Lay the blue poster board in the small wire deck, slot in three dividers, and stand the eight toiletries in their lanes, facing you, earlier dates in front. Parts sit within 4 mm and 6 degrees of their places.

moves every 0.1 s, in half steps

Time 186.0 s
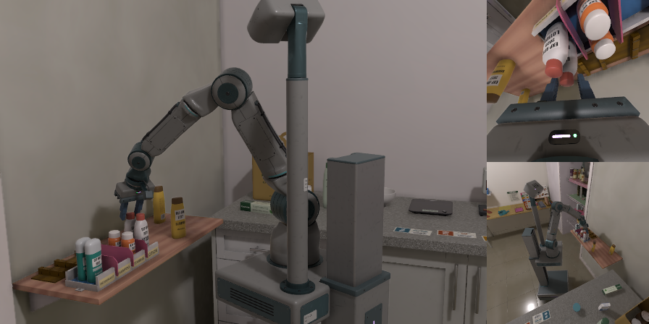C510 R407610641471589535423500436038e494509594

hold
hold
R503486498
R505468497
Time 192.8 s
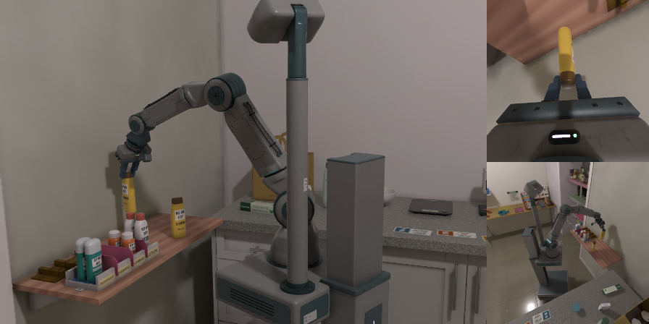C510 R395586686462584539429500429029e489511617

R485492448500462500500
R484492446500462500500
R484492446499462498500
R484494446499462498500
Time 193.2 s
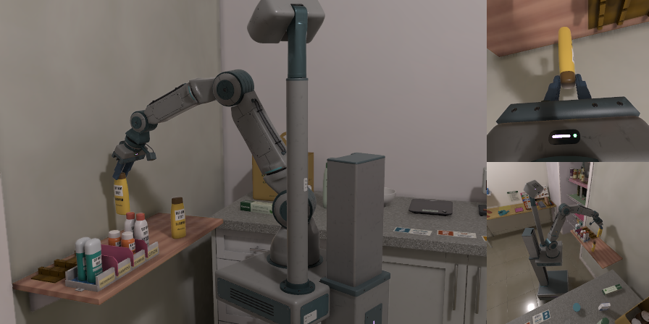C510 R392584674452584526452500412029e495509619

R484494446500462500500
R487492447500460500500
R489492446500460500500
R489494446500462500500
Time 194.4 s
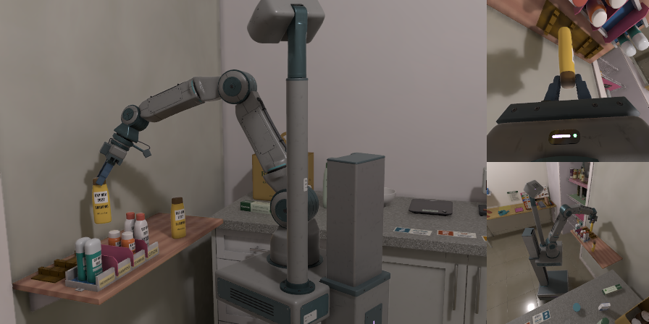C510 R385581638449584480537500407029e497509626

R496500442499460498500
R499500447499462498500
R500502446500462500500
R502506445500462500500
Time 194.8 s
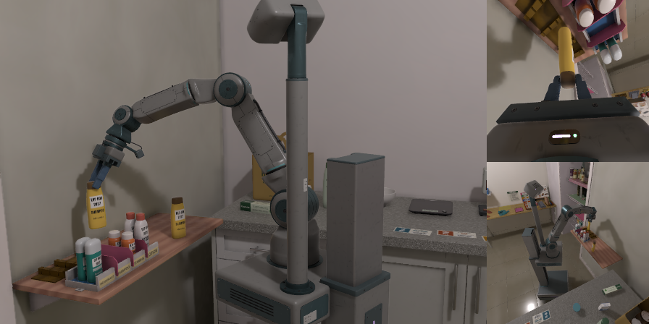C510 R384582626458584466563500422029e493511628

R505508446500462500500
R508514446500462500500
R510518447500462500500
R517526448500464500500
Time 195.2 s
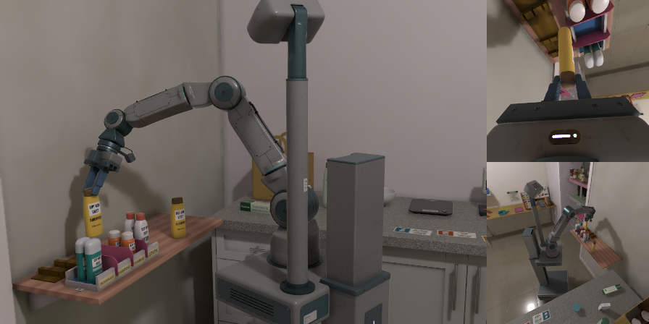C510 R386585614469584455583500444029e489514629

R523536449499466498500
R529544459499472498500
R531548470500482500500
R526540482500490500500
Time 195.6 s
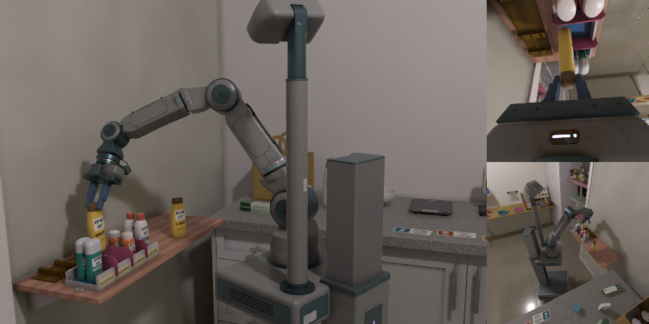C510 R391594605479584450592500462029e487516630

R518526491
R509512499
hold
R503498501
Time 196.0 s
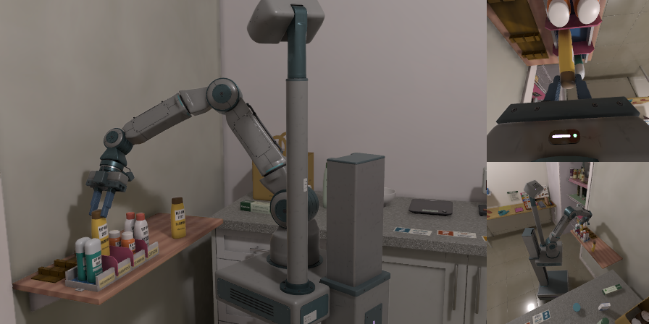C510 R394598604480584449593500463029e488516630

hold
R500502500
R500510500498498501500
R502522499497498499500
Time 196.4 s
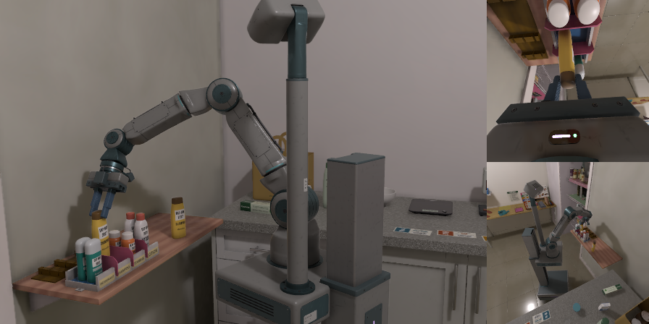C510 R394599603480584449593500464029e487516631

R500528500
R500528500
R502522499
R503512501
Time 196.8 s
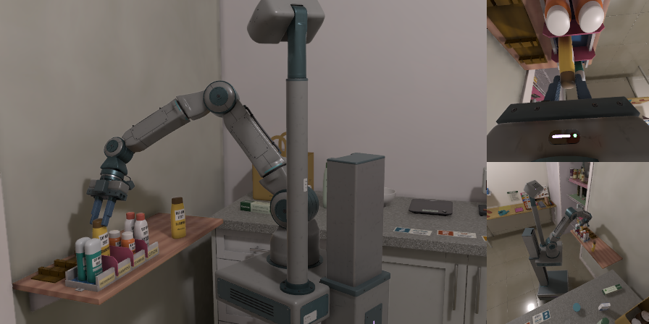C510 R394605603481584448593499464029e485518632

R501506502
R500504500500500500510
hold
hold
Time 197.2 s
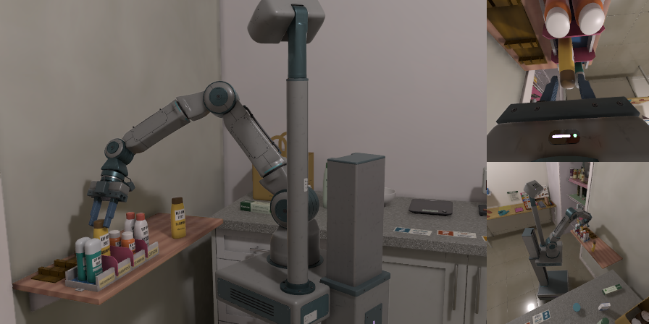C510 R394606604481583448593499464039e485518633

hold
hold
hold
R502484503
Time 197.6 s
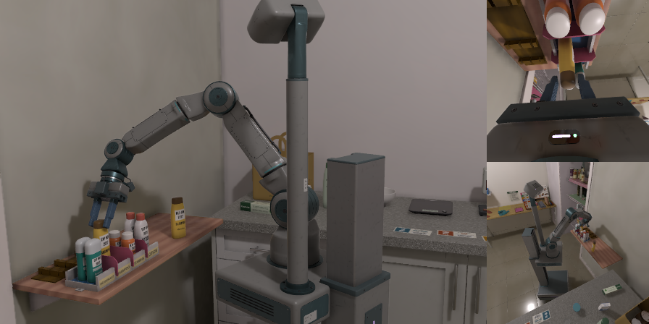C510 R394606603481583448593499464039e485518633

R504468511
R508450521502504499500
R513444529502508496500
R518450538505516492500
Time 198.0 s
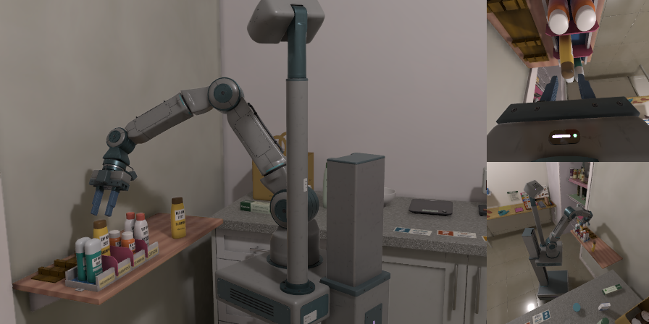C510 R396596607481584450592498461039e489515631

R522464545505526490517
R525474546507532489500
R524482544508534486500
R524488544509534488500
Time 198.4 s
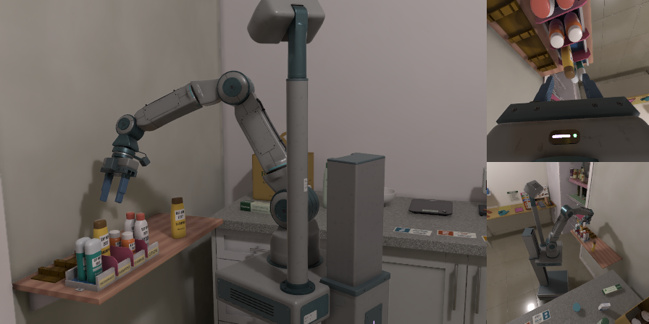C510 R401590617478588459581493442056e496510628

R525492546509534488500
R527494545508536490500
R525496546509536492500
R525500546509536492500
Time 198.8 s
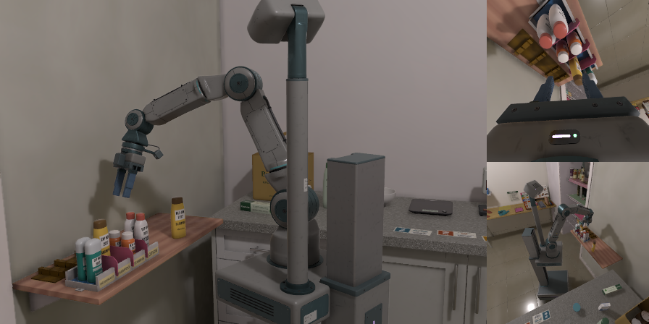C510 R406589627476593471562492422056e502507624

R525502546508536493500
R527504545508536493500
R527504545509536495500
R527506545508536498500
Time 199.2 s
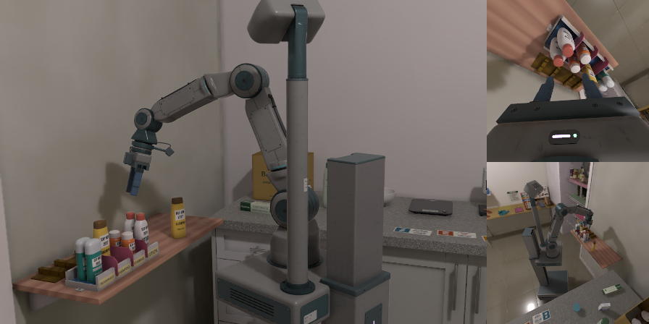C510 R412590637474595483538494408056e507504621

R527506545506536499500
R525506546506538499500
R525508546507538500500
R526508543508536502500
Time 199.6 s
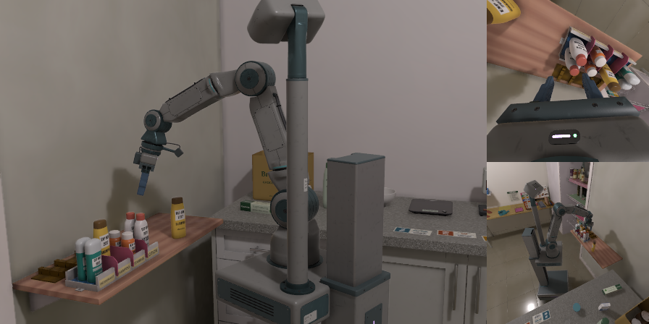C510 R417591647472596496510498401056e511503619

R526508543507536503500
R526508543505536504500
R526508543505536504500
R527508545506538506500
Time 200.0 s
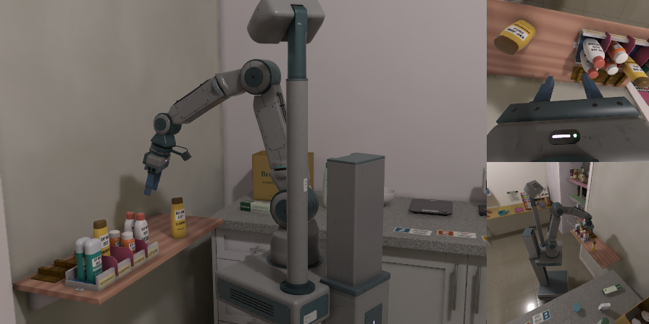C510 R423593656470595508482502402056e514502617

R527510545507538508500
R526508543507536508500
R526508543505536509500
R526508543504536511500
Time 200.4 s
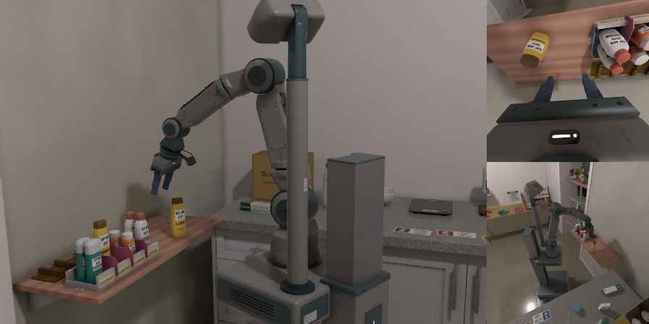C510 R429595666469593521455505411056e517501616

R527508545505534513500
R528508544505532513500
R528510544504532511500
R530512545503528510500
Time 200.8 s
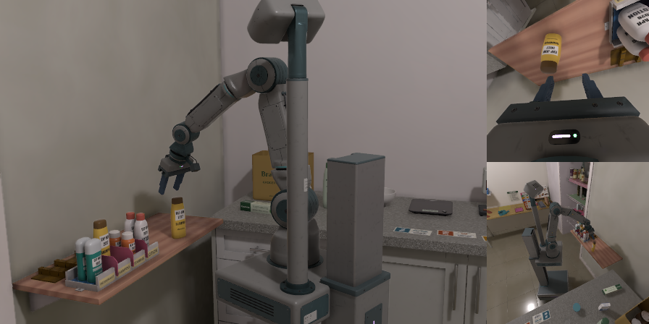C510 R435597676467589532434502425056e519500616

R530512545503520510500
R525510538501512506500
R519506528
R508502514
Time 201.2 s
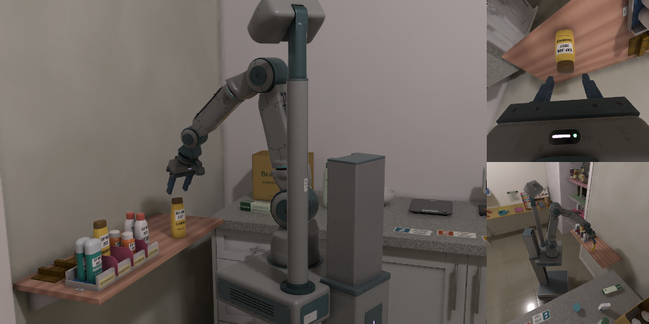C510 R440599684466587537426500432056e519500617

R502500503
hold
hold
R498512501
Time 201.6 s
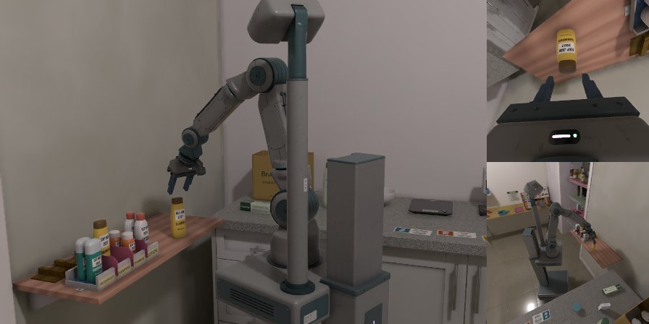C510 R440600685466587537426500432056e519501617

R497526502
R494536506
R492540507
R494534506
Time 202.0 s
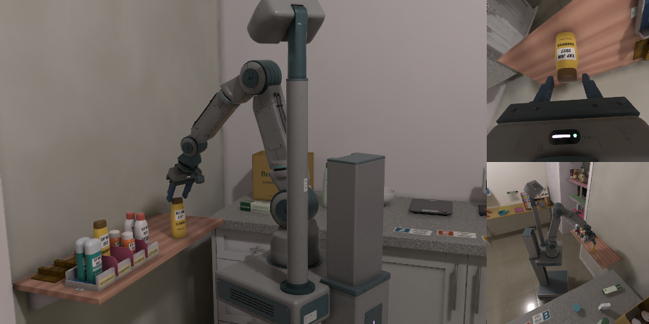C510 R439608686467587537426500432056e514502620

R498524504
R499512503
hold
hold
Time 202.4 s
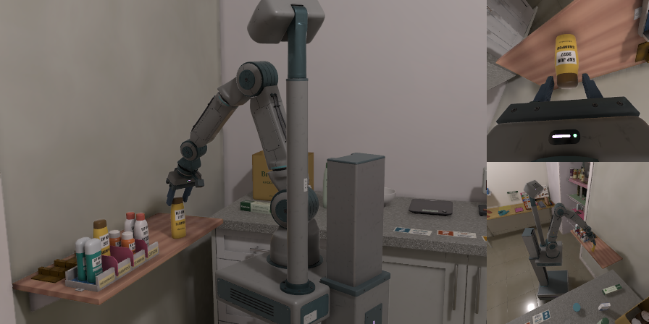C510 R439610686467587537426500432056e511503621

R500498500501500502477
hold
hold
hold
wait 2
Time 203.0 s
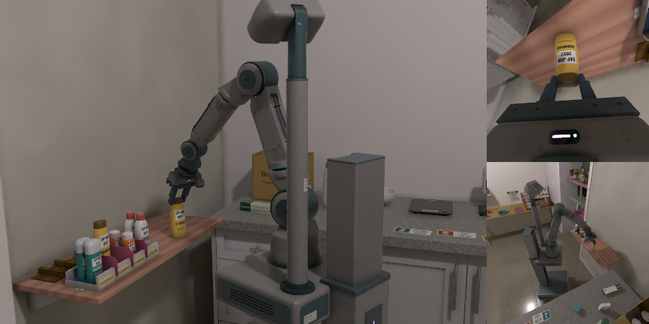C510 R439610686466586537426500432040e512503621

R500484500500500500490
R500468496
R496454481500500500500
R492446460
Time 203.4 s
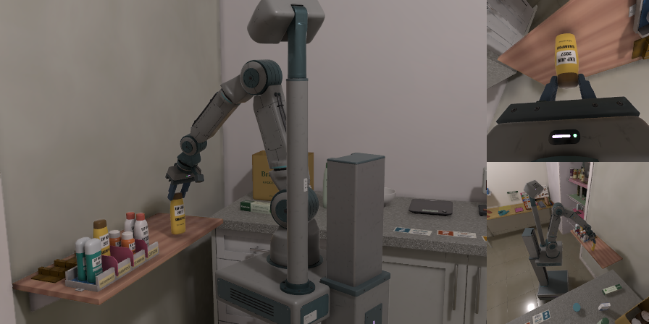C510 R438604685466587537426500432040e515502619

R490450433
R491458412
R491468400
R491474396
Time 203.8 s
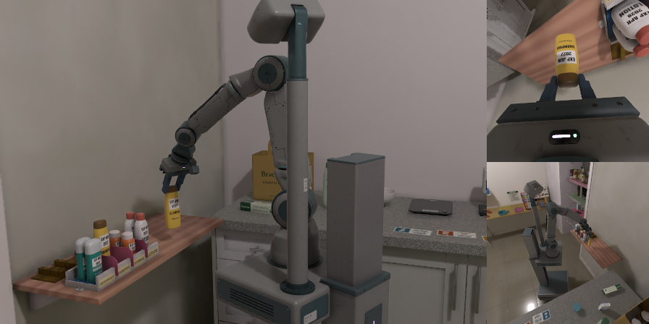C510 R436595667466587537426500432040e525499611

R488478395
R487478396
R482478396
R479476398
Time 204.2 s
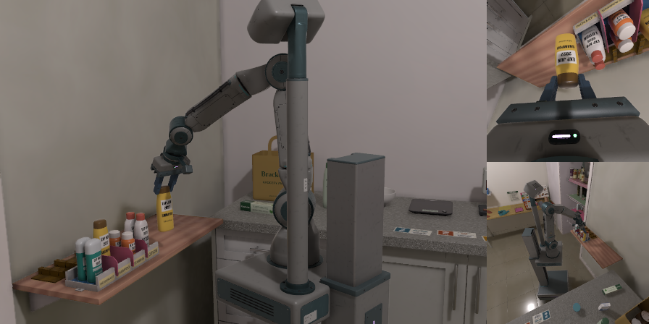C510 R434590644467587537426500432040e530498607

R473474400500496500500
R468476400501490502500
R463480399500480500500
R455482398500468500500
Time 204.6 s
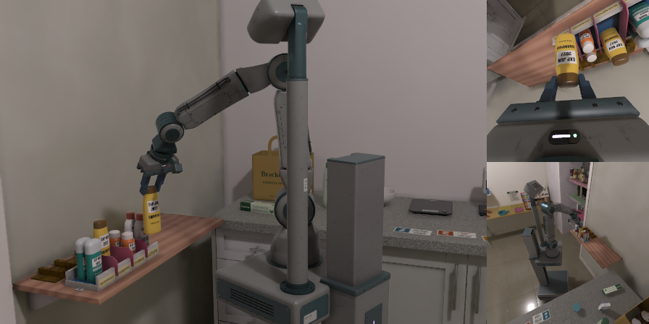C510 R427585621464587535432501427040e529498605

R446490406498464501500
R438502416498464501500
R435516434500466500500
R438532455500470500500
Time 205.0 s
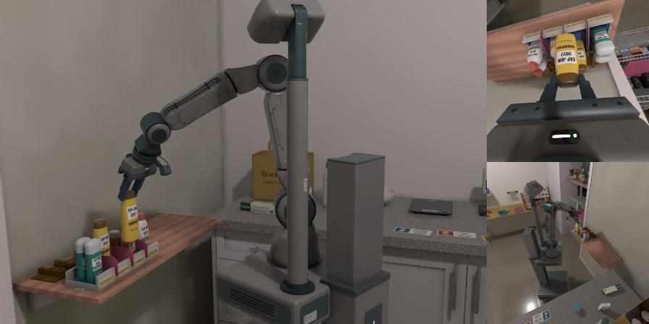C510 R414586603456587523453500411040e520500604

R449542477500478500500e442512493
R460546496500488500500
R473538502
R484526508
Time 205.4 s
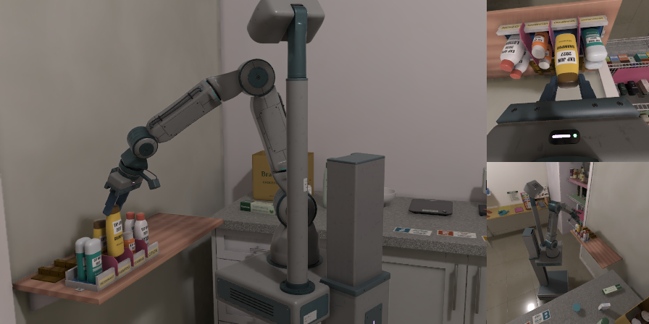C510 R405595600454587518463500407040e509502603

R494512506
hold
hold
hold
hold
